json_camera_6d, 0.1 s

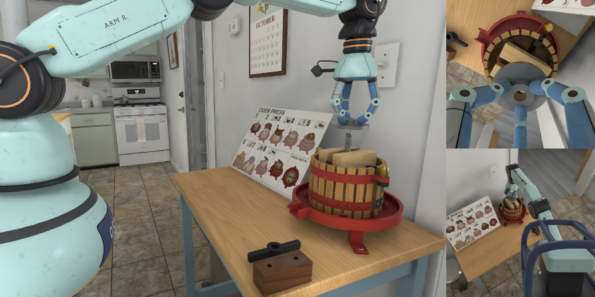R 310 -74 642, 1 97 23, 93 -10 36, 29, tips 0 -23 145, 19 11 144, -19 12 145. Base. Camera 351, -2 -97 -22
{"arm": {"position": [0.310, -0.074, 0.642], "rotation": [-0.377, -0.208, 0.903, 0.926, -0.096, 0.364], "gripper": 0.029, "thumb": [0.000, -0.023, 0.145], "index": [0.019, 0.011, 0.144], "middle": [-0.019, 0.012, 0.145]}, "base": [0.000, 0.000, 0.000]}

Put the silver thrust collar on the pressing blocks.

{"arm": {"position": [0.310, -0.067, 0.643], "rotation": [-0.376, -0.198, 0.905, 0.926, -0.104, 0.362], "gripper": 0.014, "thumb": [0.000, 0.007, 0.127], "index": [-0.016, -0.008, 0.118], "middle": [0.016, -0.011, 0.115]}, "base": [0.000, 0.000, 0.000]}
